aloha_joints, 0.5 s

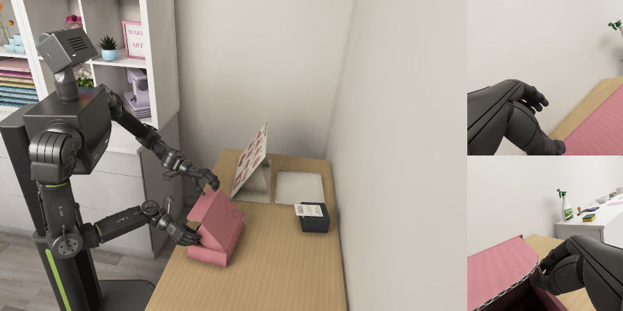R joints -8 11 -35 103 -66 -66 146, 467 -138 121, 85 16 -50, 27 -95 14, 2, tips 15 32 105, 18 49 106, 4 45 105, -10 43 102, -23 41 92. L joints 27 31 -60 115 -15 -43 56, 506 -9 232, 54 -31 -79, -68 39 -62, 55, tips 12 -6 104, 18 -73 105, 3 -73 105, -10 -74 102, -23 -73 92. Torso joints 862. Base. Camera 542 -1030 979, 5 87 -50, 100 -4 3
[0.475, 0.546, -1.043, 2.015, -0.265, -0.744, 0.981, 0.68, 0.012, -0.006, 0.104, 0.018, -0.073, 0.105, 0.003, -0.073, 0.105, -0.010, -0.074, 0.102, -0.023, -0.073, 0.092, -0.142, 0.183, -0.617, 1.790, -1.153, -1.147, 2.541, 0.02, 0.015, 0.032, 0.105, 0.018, 0.049, 0.106, 0.004, 0.045, 0.105, -0.010, 0.043, 0.102, -0.023, 0.041, 0.092, 0.862, 0.000, 0.000, 0.000]

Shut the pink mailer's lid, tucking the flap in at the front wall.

[0.500, 0.521, -1.106, 1.913, -0.206, -0.761, 0.974, 0.68, 0.012, -0.006, 0.104, 0.018, -0.073, 0.105, 0.003, -0.073, 0.105, -0.010, -0.074, 0.102, -0.023, -0.075, 0.092, -0.145, 0.192, -0.615, 1.794, -1.149, -1.140, 2.542, 0.06, 0.015, 0.031, 0.105, 0.018, 0.051, 0.106, 0.004, 0.047, 0.105, -0.010, 0.045, 0.102, -0.023, 0.044, 0.092, 0.861, 0.000, 0.000, 0.000]
